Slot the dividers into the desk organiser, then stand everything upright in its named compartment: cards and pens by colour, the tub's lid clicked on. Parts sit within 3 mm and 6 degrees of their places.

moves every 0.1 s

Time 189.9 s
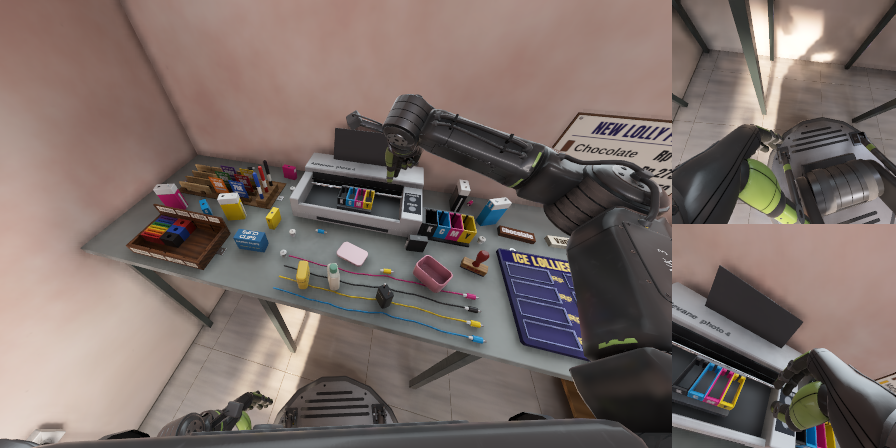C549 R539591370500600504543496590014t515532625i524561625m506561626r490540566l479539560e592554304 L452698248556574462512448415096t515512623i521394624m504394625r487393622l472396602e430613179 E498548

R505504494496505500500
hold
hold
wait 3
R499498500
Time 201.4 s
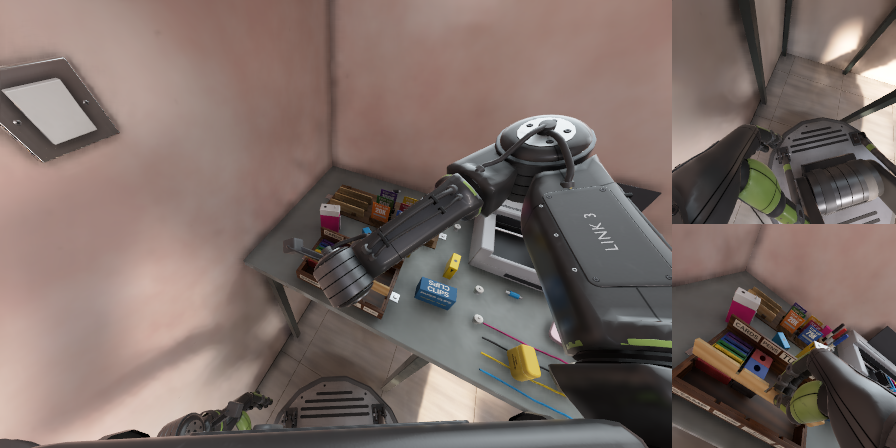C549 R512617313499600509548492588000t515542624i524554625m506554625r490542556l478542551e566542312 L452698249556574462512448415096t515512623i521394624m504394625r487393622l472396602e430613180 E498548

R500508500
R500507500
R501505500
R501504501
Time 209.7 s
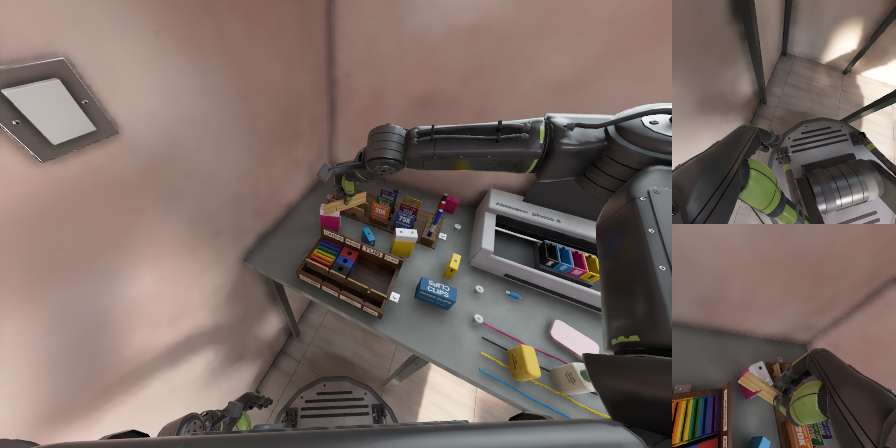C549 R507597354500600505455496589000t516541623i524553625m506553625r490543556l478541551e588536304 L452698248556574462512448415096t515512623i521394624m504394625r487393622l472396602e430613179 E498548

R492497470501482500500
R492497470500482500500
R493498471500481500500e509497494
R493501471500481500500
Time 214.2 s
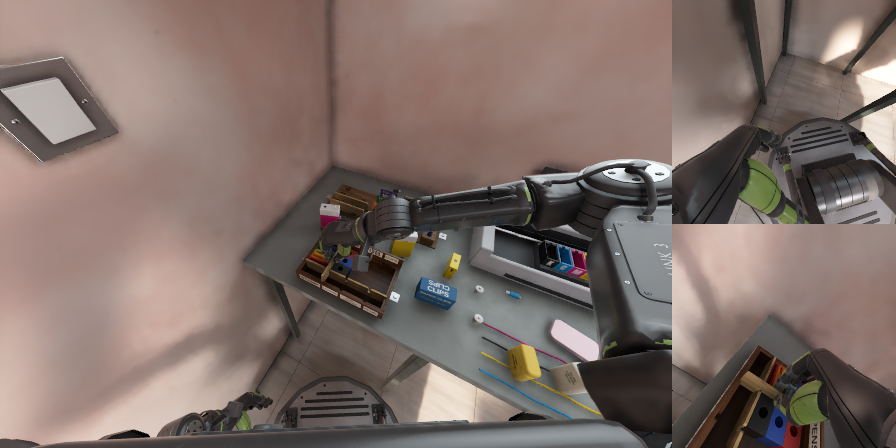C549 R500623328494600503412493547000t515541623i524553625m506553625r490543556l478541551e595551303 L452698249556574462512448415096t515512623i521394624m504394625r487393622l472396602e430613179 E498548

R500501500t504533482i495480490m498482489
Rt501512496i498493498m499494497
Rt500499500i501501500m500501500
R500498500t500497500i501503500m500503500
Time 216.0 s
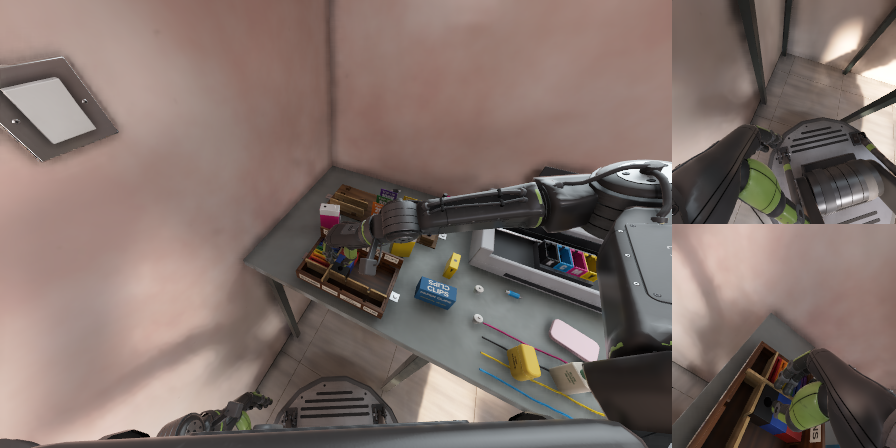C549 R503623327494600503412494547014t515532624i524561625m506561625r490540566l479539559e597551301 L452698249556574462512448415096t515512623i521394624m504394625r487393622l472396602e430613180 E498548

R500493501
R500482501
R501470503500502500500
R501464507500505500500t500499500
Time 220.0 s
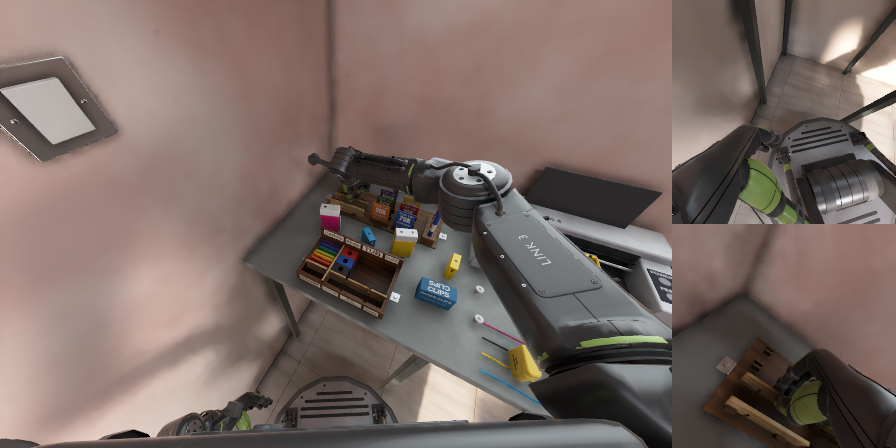C549 R515627390500600500547500588000t514540624i524553626m504553624r490540563l479539557e553559313 L452698248556574462512448415096t515512623i521394624m504394625r487393622l472396602e430613179 E498548

R501494499r500500497e499494501
R500484499l501501498
R500473499r500500497l500500498
R501467497500499499500
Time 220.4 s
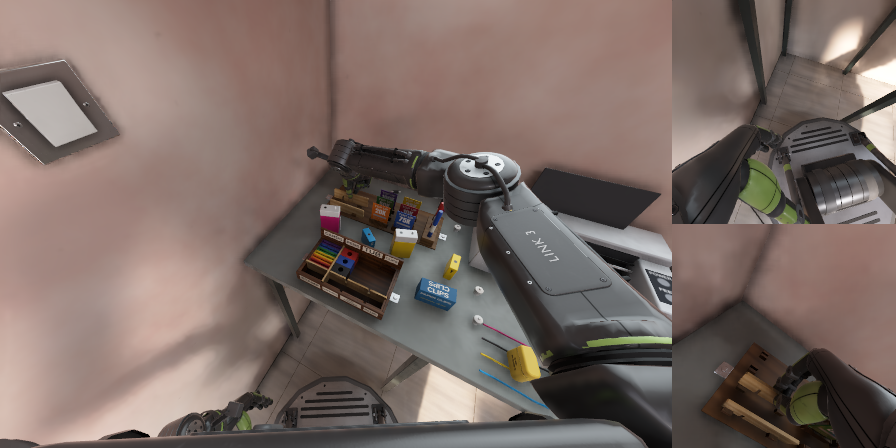C549 R515620390500600500547500588000t515541624i524553626m506553624r491540560l479540554e554555313 L452699248556574462512448415096t515512623i521394624m504394625r487393622l472396602e430613179 E498548

R501460495500497499500r499501497l500500498
R500459491500494500500e516474498
R500461485500490500500e523472496
R500465477500486500500t507544471r500501499l500501499e530474494
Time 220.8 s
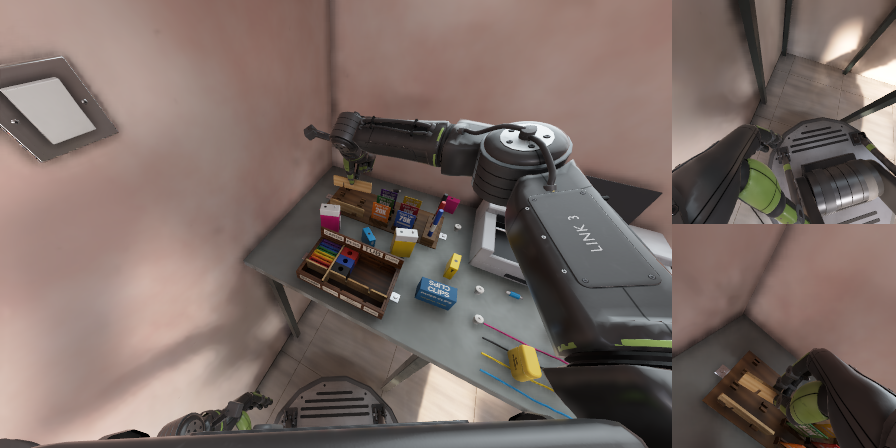C549 R515603385500600501537499593000t515541624i524553626m506553624r490541558l479540552e561544312 L452698248556574462512448415096t515512623i521394624m504394625r487393622l472396602e430613179 E498548

R500471472501483500500e534478492
R499482470501481500500e534485491
R499490469500481500500r500501499l500501499e530489491
R499495470500481500500e528494491
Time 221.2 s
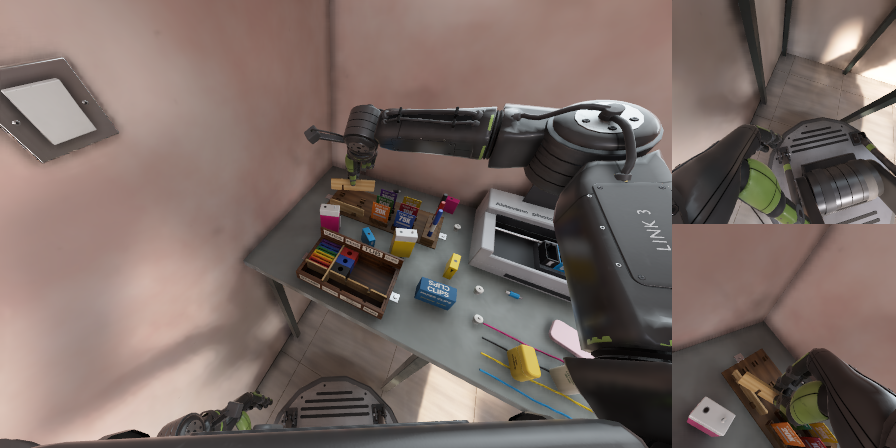C549 R514596373500600502510498599000t515541624i524553626m506553624r490542556l478541551e575536308 L452698248556574462512448415096t515512623i521394624m504394625r487393622l472396602e430613179 E498548

R499498470500481499500e526497491
R498499470501481499500e525499491
R498499470501481500500e525499490
R499499470500480500500e523500490
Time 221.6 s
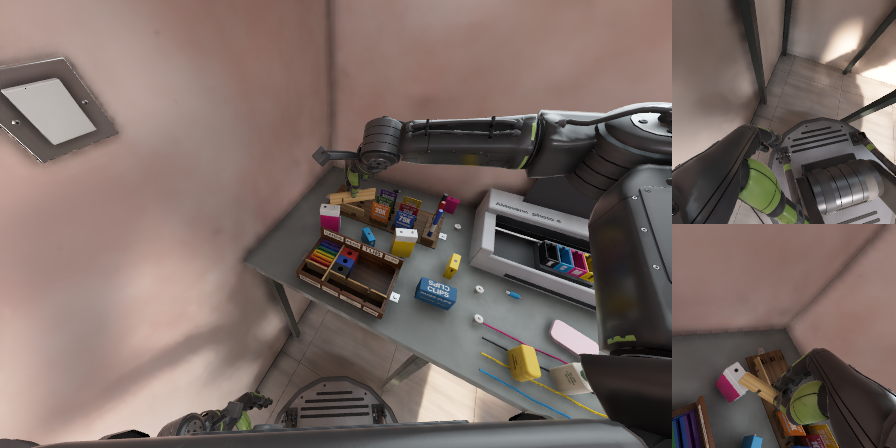C549 R513596360500600504481496598000t515541624i524553626m506553624r490542556l478542551e586536305 L452698248556574462512448415096t515512623i521394624m504394625r487393622l472396602e430613179 E498548

R499498471500480500500e520499490
R499498471501481500500
R499499470501481500500
R498499470500481500500
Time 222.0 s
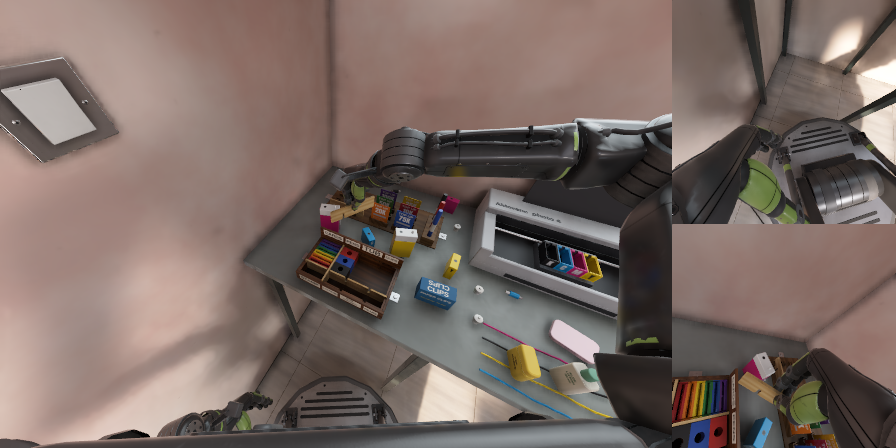C549 R512596347500600505454495589000t515541624i524553626m506553624r490542556l478542551e595536300 L452698249556574462512448415096t515512623i521394624m504394625r487393622l472396602e430613180 E498548

R498499470500481500500
R498500470501481499500
R499502471501481499500e512499491
R499504471500481500500
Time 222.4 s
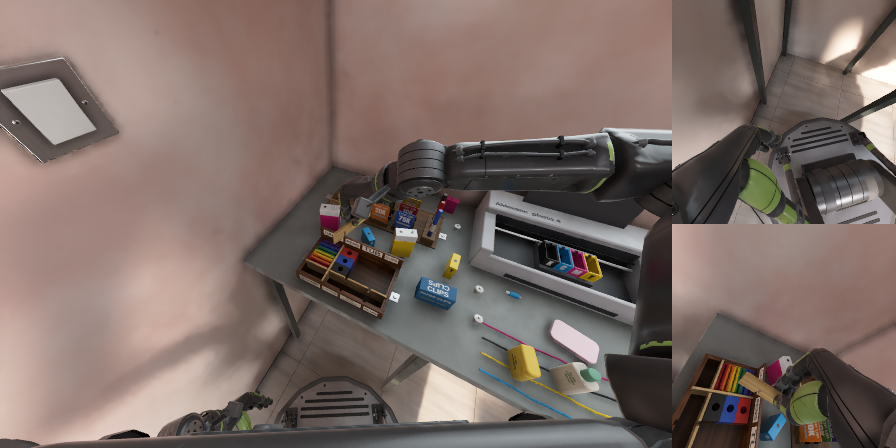C549 R511596335499600506431495572000t515541624i524553626m506553624r490542556l478542551e601536296 L452698249556574462512448415096t515512623i521394624m504394625r487393622l472396602e430613180 E498548

R498509471500481500500
R498517471500481500500
R499526475500483500500
R499533481500488500500t506543471i493474486m498479486r499501499
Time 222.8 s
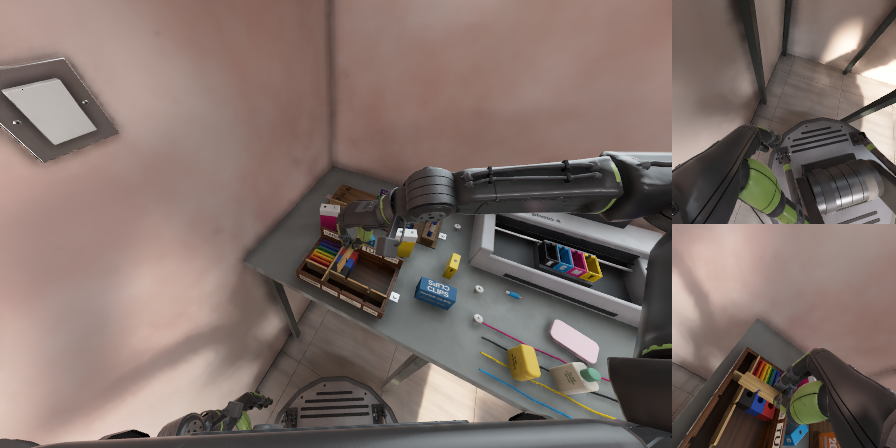C549 R510605323498600506414495551000t515541624i524553626m506553624r490542556l478542551e605541294 L452698249556574462512448415096t515512623i521394624m504394625r487393622l472396602e430613180 E498548

R499533489500493500500e500516503
R499528495500496500500
R500518498
hold
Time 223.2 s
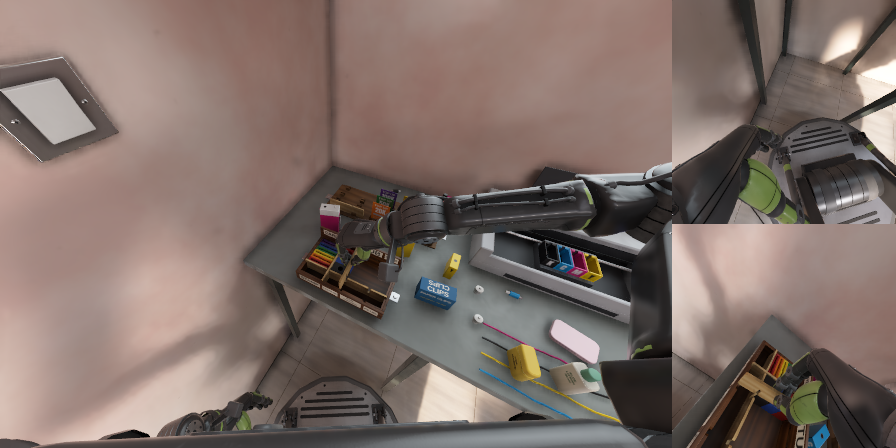C549 R510615321498600506412495547000t515541623i524553626m506553624r489543556l478542551e605547295 L452698249556574462512448415096t515512623i521394624m504394625r487393622l472396602e430613179 E498548

hold
hold
R501502503499501501500
R502506505499502502500
R502508505499502502500
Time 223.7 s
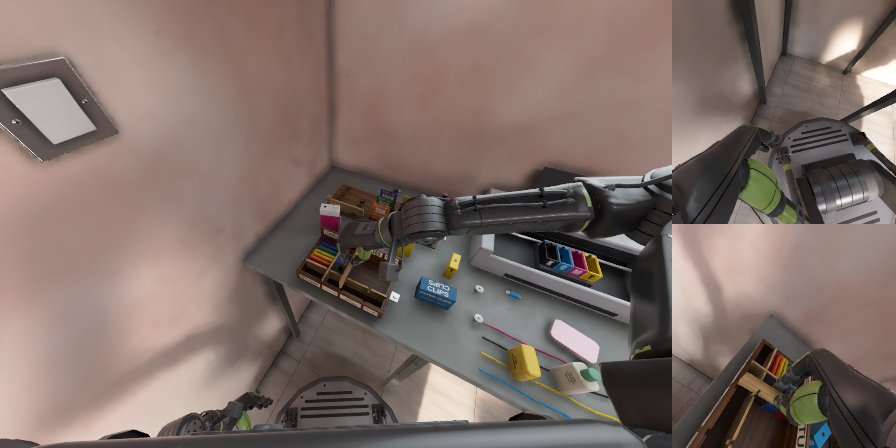C549 R511616322496600506413494548000t515541623i524553626m506553624r489543556l478542551e606548295 L452698249556574462512448415096t515512623i521394624m504394625r487393622l472396602e430613180 E498548

R501507504
R501505502
R501505501
R500505501
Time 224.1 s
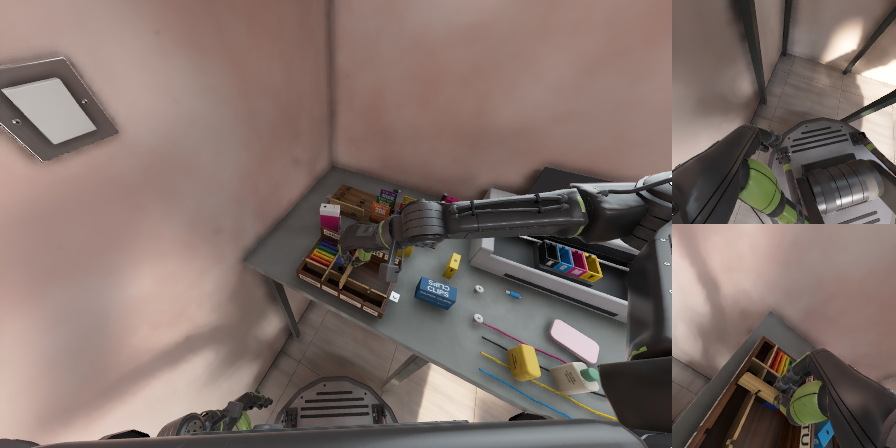C549 R511619322495600505413493549000t515541623i524553626m506553624r489543556l478542551e606550295 L452698249556574462512448415096t515512623i521394624m504394625r487393622l472396602e430613180 E498548

R499504501
R499502500
R500501499
R500502499499500500500
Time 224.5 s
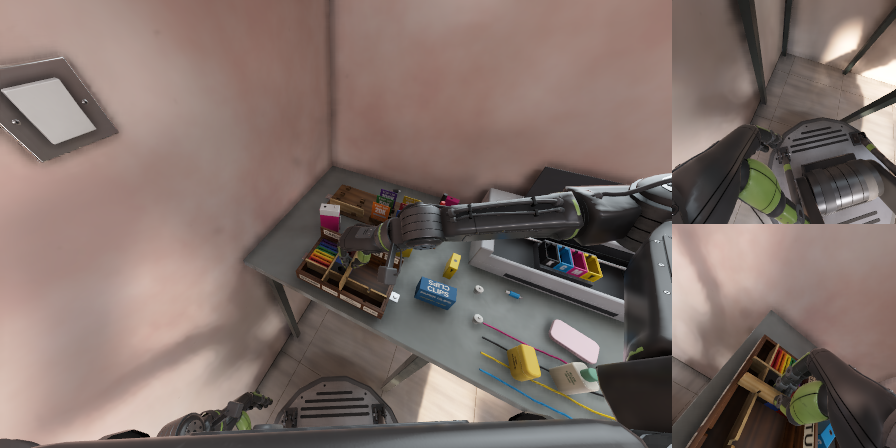C549 R511620322495600505413493549000t515541623i524553626m506553624r489543556l478542551e606551295 L452698249556574462512448415096t515512623i521394624m504394625r487393622l472396602e430613180 E498548

R499503500498500501500
R500503501498500501500
R501503501498500501500
R501504502498500501500
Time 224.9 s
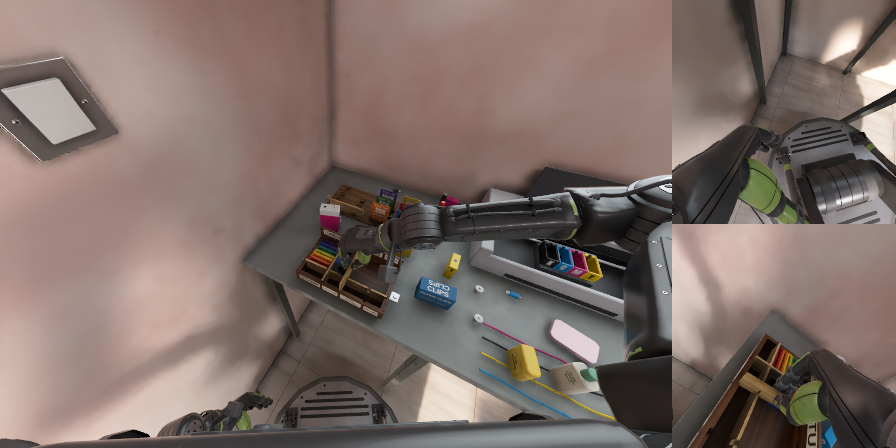C549 R511622322494600503413494549000t515541623i524553626m506553624r489543556l478542551e606552295 L452698249556574462512448415096t515512623i521394624m504394625r487393622l472396602e430613180 E498548

R501505502498500501500
R500503501
hold
Rt506542473
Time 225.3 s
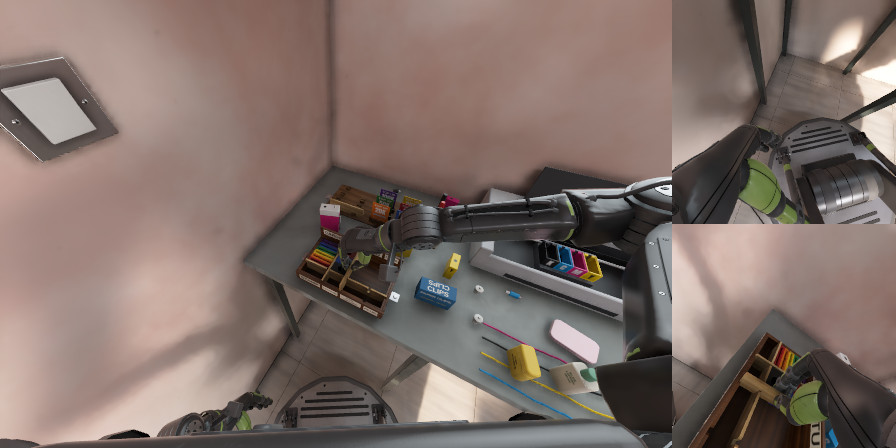C549 R511623323493600501413494549000t515541623i524553626m506553624r489543556l478542551e606552295 L452698249556574462512448415096t515512623i521394624m504394625r487393622l472396602e430613180 E498548

hold
Rt504534481i494480490m499483490
Rt501512495i498493497m500494497
R500501501t500499500i500501500m500501500
Rt500497500i500503500m500503500
R500499500t500496500i500505500m500505500
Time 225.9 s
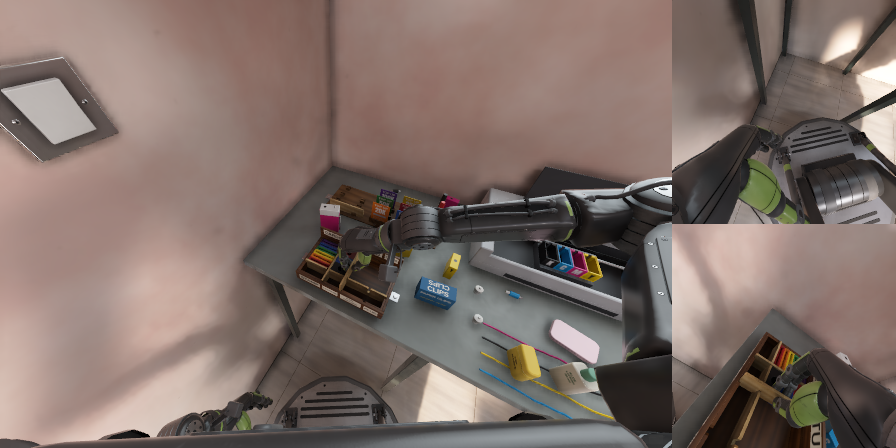C549 R511624323493600501413494549003t515537624i525555626m506556625r489543556l478542551e605553295 L452698249556574462512448415096t515512623i521394624m504394625r487393622l472396602e430613180 E498548

R500492500t500494500i500509499m500507500r500499504l500498504
R501487500i499506499m500504500l500499503
R504488497t500498501r500498506l501498506
R508494495i499500500l501500503
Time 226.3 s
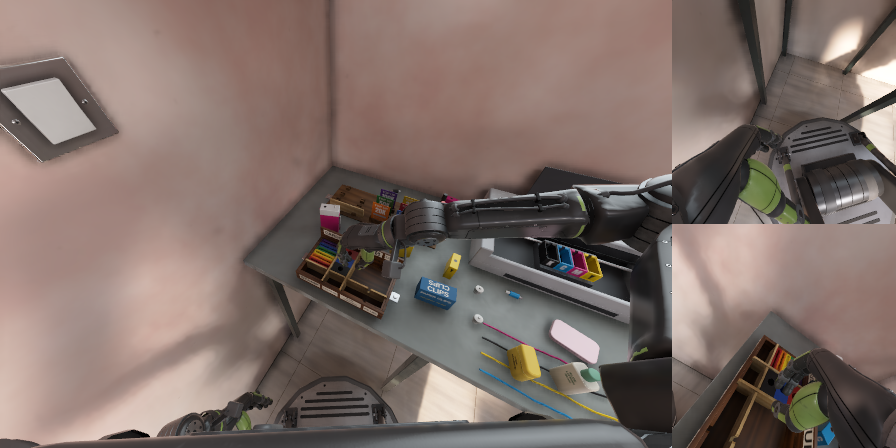C549 R512620322493600501413494549014t515533624i524562625m506561625r490541561l478540556e607550294 L452698249556574462512448415096t515512623i521394624m504394625r487393622l472396602e430613179 E498548

R507501496r500500502l500500503
R505508498r500500502l500500502
R502511499
R500510500r500499503e500503501
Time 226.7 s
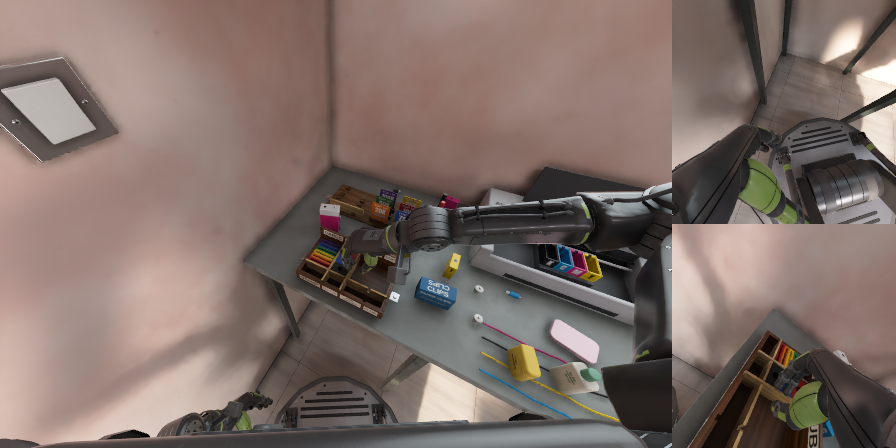C549 R514623321493600501413494549013t515533625i523561625m506561625r490540564l478540558e608552292 L452698249556574462512448415096t515512623i521394624m504394625r487393622l472396602e430613180 E498548

R499506500r500500502l501500501
Rr500500502
Rm501501501
hold
R500499501
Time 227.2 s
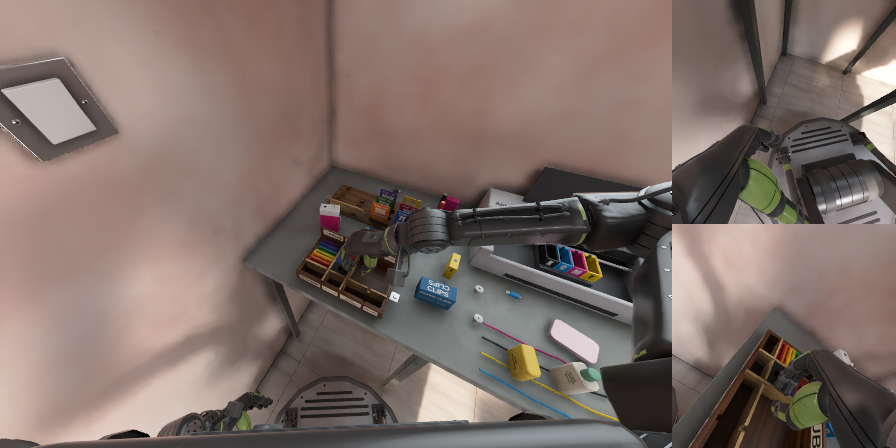C549 R514624321493600501413493549012t515533625i523561625m507560625r490540566l479540559e608552293 L452698249556574462512448415096t515512623i521394624m504394625r487393622l472396602e430613180 E498548

R500492501
R500482501500501500500
R500472505500504500500
R499467511500507500500t500499500
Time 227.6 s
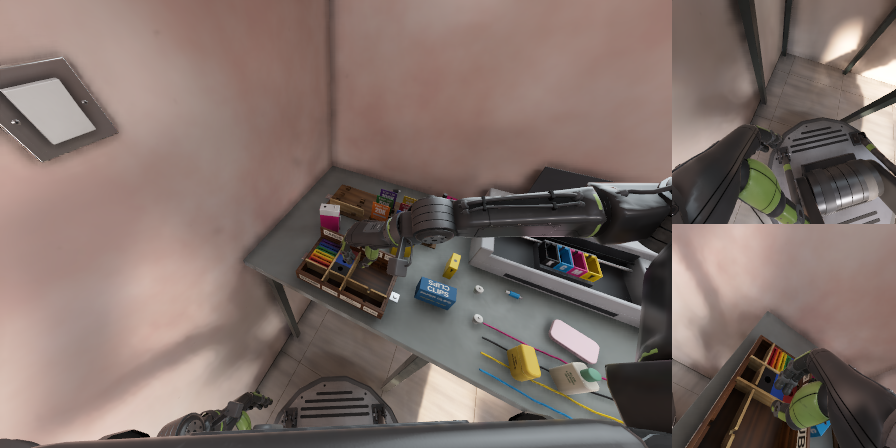C549 R514615323493600502415493553013t515533625i523561625m507561625r490540566l479540559e609549292 L452698249556574462512448415096t515512623i521394624m504394625r487393622l472396602e430613180 E498548

R499470517499512499500
R498477523499516499500e491487506
R498486526499518500500e489491508
R498492526499518500500
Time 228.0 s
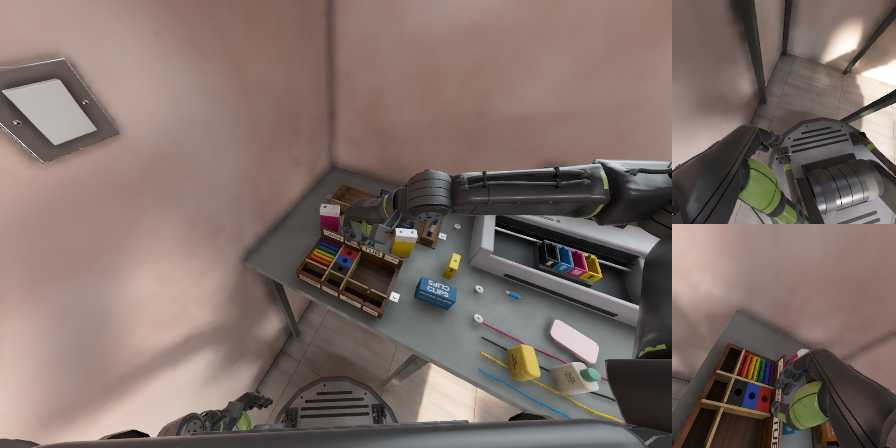C549 R513607332494600501430495571014t515532625i523561625m507561625r490540566l479540559e606544294 L452698249556574462512448415096t515512623i521394624m504394625r487393622l472396602e430613180 E498548

R498496526499518499500
R498499525499518499500
R498499525500519499500
R499499525500519499500
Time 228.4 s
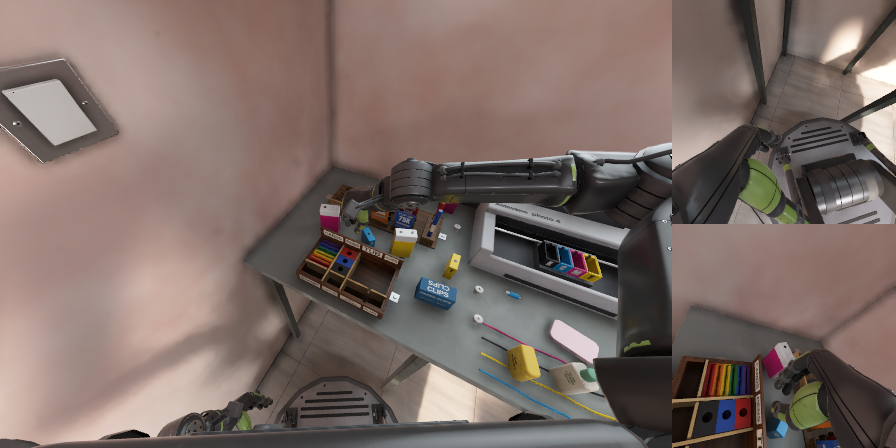C549 R513606343496600502452496588014t515532625i523561625m507561625r490540566l479540559e600544299 L452698249556574462512448415096t515512623i521394624m504394625r487393622l472396602e430613180 E498548

R499499526500518499500
R498499526499518499500
R498499525499518499500e479496511
R498500525500518500500
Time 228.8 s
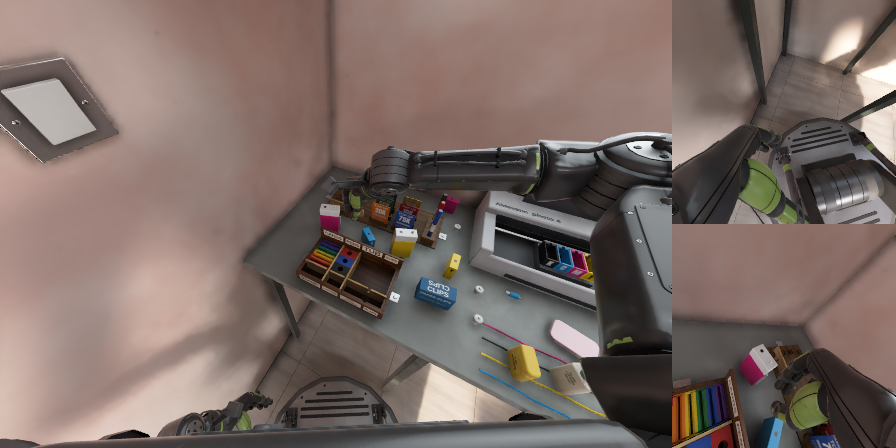C549 R512606354497600501477498597014t515532625i523561625m507561625r490540566l479540559e591543303 L452698248556574462512448415096t515512623i521394624m504394625r487393622l472396602e430613179 E498548

R499499525500518499500
R499498525499518499500
R498499525499518499500
R498500526500518499500
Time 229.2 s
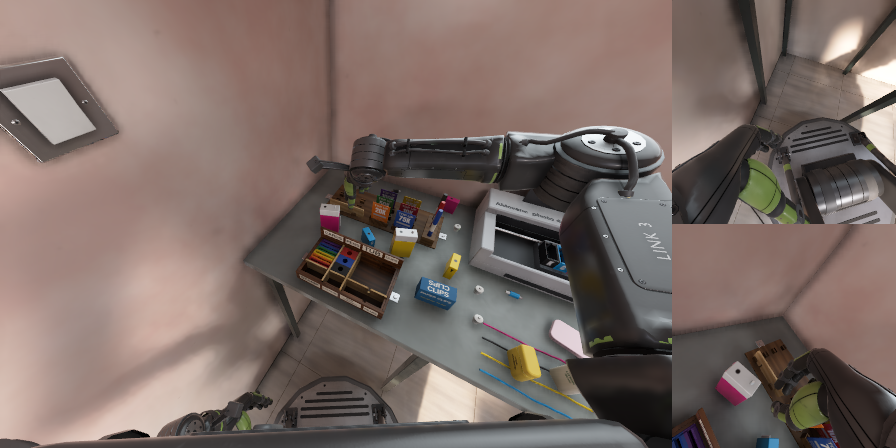C549 R512606365498600501504499600014t515532625i523561625m507561625r490540566l479540559e582543308 L452698248556574462512448415096t515512623i521394624m504394625r487393622l472396602e430613179 E498548

R499500526500518499500
R499501525500518499500e473501507
R499505525500518500500e469504508
R498509525499518500500e467508507
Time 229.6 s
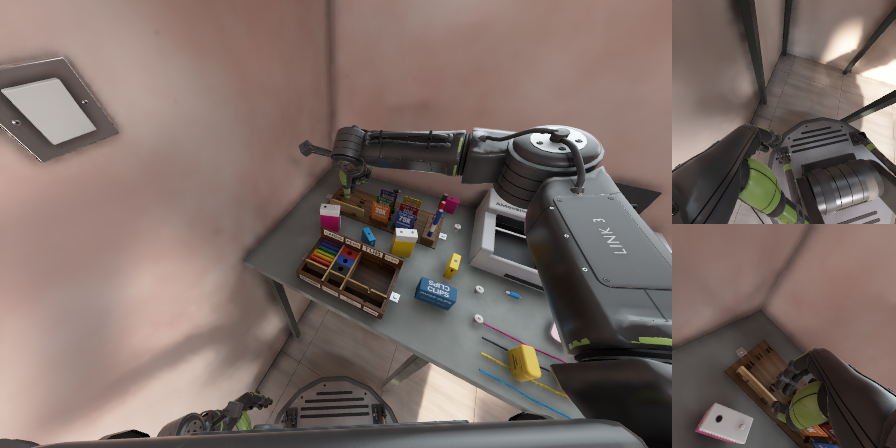C549 R511607376499600500531500595014t515532625i523561625m507561625r490540566l479540559e570545311 L452698248556574462512448415096t515512623i521394624m504394625r487393622l472396602e430613179 E498548

R499517522499516499500
R499524518500514499500
R500528512500509500500
R500527506501504500500
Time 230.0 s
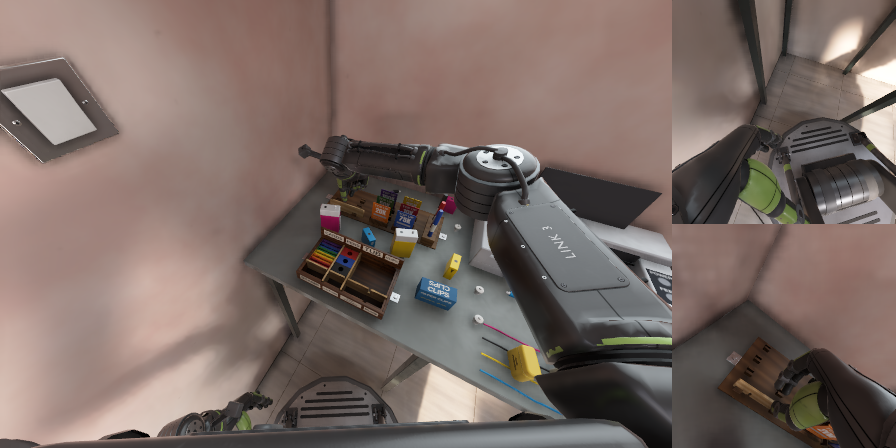C549 R511618383500600499547501588014t515532625i523561625m507561625r490540566l479540559e558552313 L452698248556574462512448415096t515512623i521394624m504394625r487393622l472396602e430613179 E498548

R501523502501502500500
R501519500t500507500i500496500m499495500
R501514500
R500510500t500507500i500495500m500494500
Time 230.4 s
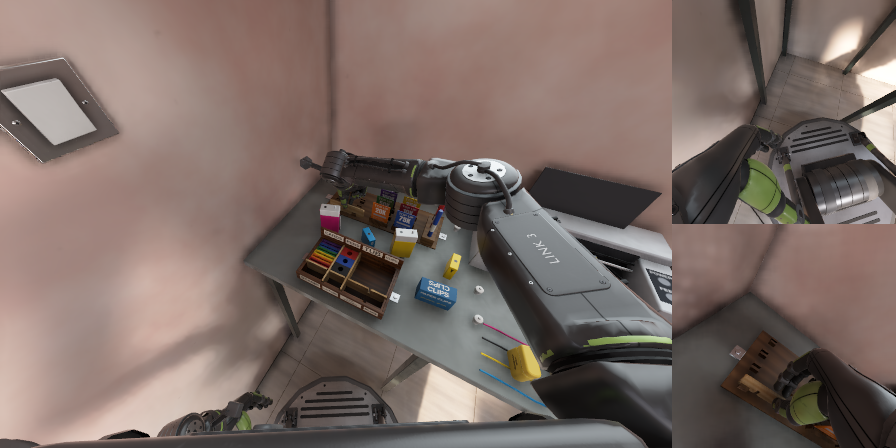C549 R511626383500600500548500588004t515538625i523558625m506557626r490540566l479540559e556558313 L452698248556574462512448415096t515512623i521394624m504394625r487393622l472396602e430613179 E498548

R501505499t500506500i500495500m500495500
R501501499t500504500i500495500m500497500
Rt500502499i500495500m500500499
Rt501513495i499496498m500494497r500500499
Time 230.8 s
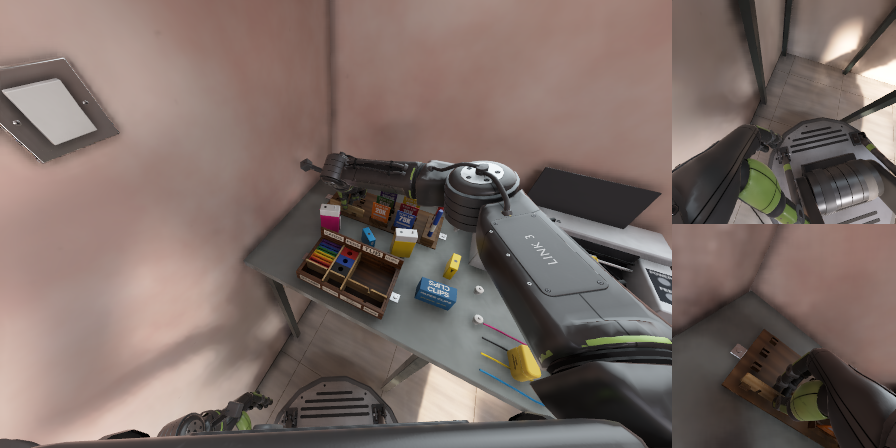C549 R511627383500600500548500588001t515539625i524554626m506555626r490540566l479540559e556559313 L452698248556574462512448415096t515512623i521394624m504394625r487393622l472396602e430613179 E498548

Rt504532485i497487494m499485492r500500497l500500498
Rt507545471i495479488m498478486
Rt508547468i494476487m497476485r500500497l501500497
Rr500500497
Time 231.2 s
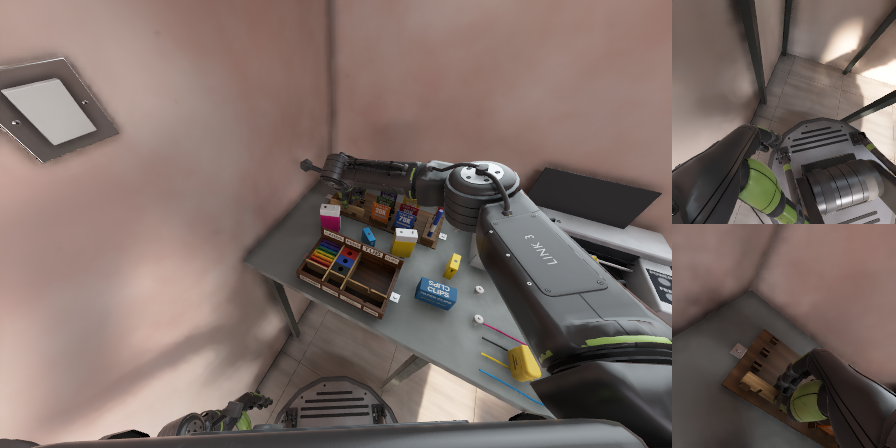C549 R511627383500600500548500588000t515542624i524554625m506554625r490540563l479540556e556559313 L452698248556574462512448415096t515512623i521394624m504394625r487393622l472396602e430613179 E498548

Rl501501498
R501498499i494476487m498475484r500500497l500500498
Rl500500498
Rr500501497l500500498
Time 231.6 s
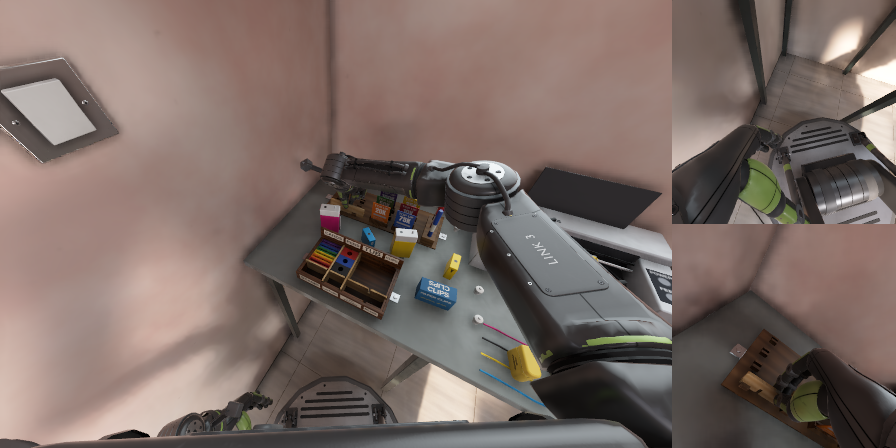C549 R511627383500600500548500588000t515542624i524554625m506554625r490540560l479540554e556559313 L452698248556574462512448415096t515512623i521394624m504394625r487393622l472396602e430613179 E498548

hold
Rr500501498l500501498
R500494499
R501485499e501488501
R501474499500499500500r500501499l500501499
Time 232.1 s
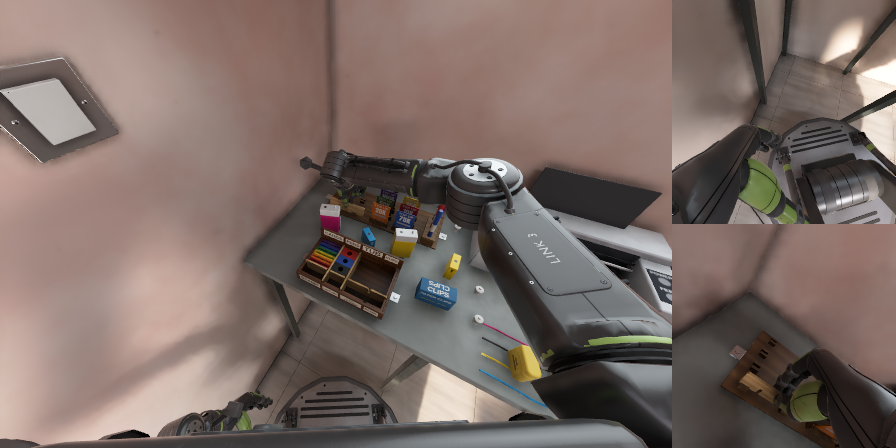C549 R511624383500600500548500588000t515542624i524554625m506554625r490541557l478541552e556556313 L452698248556574462512448415096t515512623i521394624m504394625r487393622l472396602e430613179 E498548

R501466497
R502461495500497500500
R503459491500494500500r500501499
R504461484500490500500
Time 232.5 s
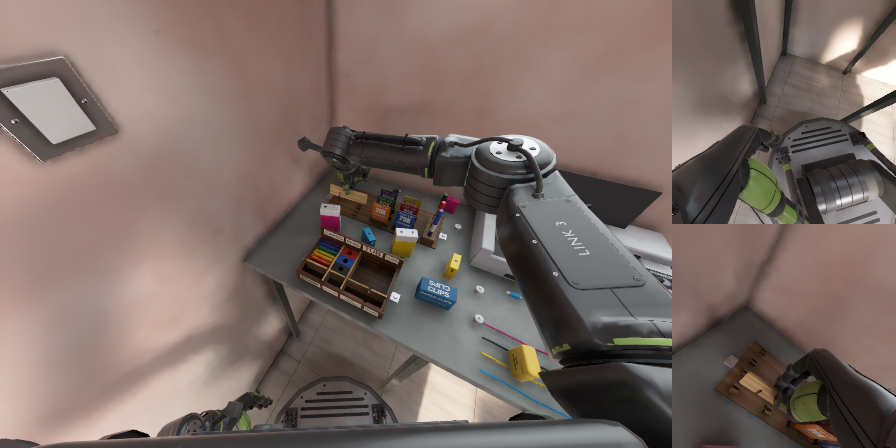C549 R511608381500600500543500590000t515542624i524554625m506554625r490542556l478542551e561547312 L452698248556574462512448415096t515512623i521394624m504394625r487393622l472396602e430613179 E498548

R505465477501486500500e531474493
R506473473501483500500
R507482471500481499500
R506490470500481499500
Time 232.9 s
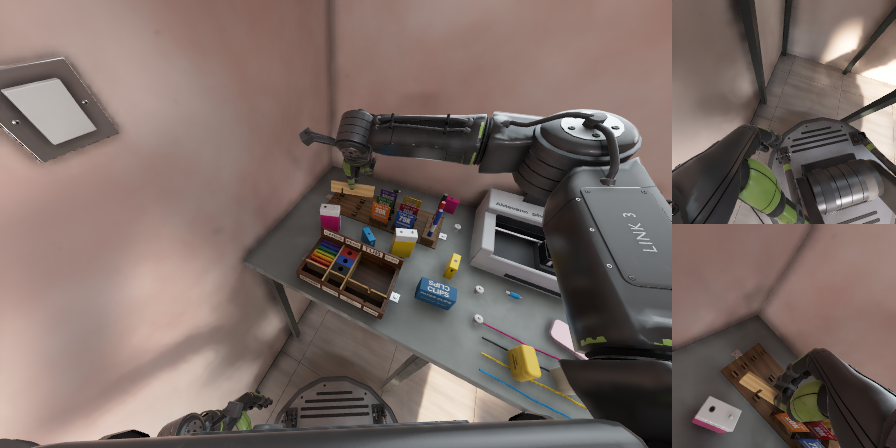C549 R513597370501600501521499598000t515542624i524554625m506554625r490542556l478542551e575539309 L452698248556574462512448415096t515512623i521394624m504394625r487393622l472396602e430613179 E498548

R506494470501481500500
R507497470501481500500
R507499470500480500500
R506499471500480500500e528498486
